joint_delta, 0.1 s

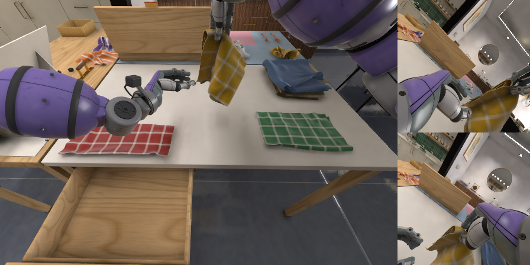R joints 118 26 -62 99 44 -92 57, 621 -47 1112, 26 1 -97, 96 5 26, 1, tips 14 42 122, 21 57 125, 4 57 125, -13 53 121. L joints 132 43 -129 117 152 47 31, 593 29 1004, 40 -90 -15, -91 -40 0, 26, tips 15 -27 124, 21 -68 125, 4 -68 125, -13 -69 122. Torso joints 377. Base. Head 0 50. Camera 180 0 1252, 64 0 -77, 0 -100 0

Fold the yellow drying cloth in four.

R499500500500500501500499t502511496i499489496m500496498r500500501 L491489508500513521495501t500502500i500501500m500501500r500501500 E501499
